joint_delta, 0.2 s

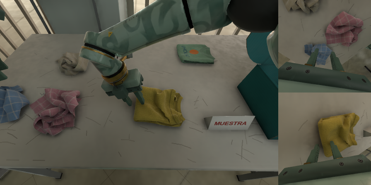R joints 129 -11 -122 84 -91 98 56, 465 13 39, -4 -37 -93, -9 -92 38, 36. L joints 124 71 -95 103 143 -126 17, 494 400 152, 0 1 -100, -87 -49 0, 40. Torso joints 186. Base. Head 0 52. Camera 213 0 410, 62 0 -79, 0 -100 0

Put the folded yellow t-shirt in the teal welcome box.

R489507494511493486513500 B500500500
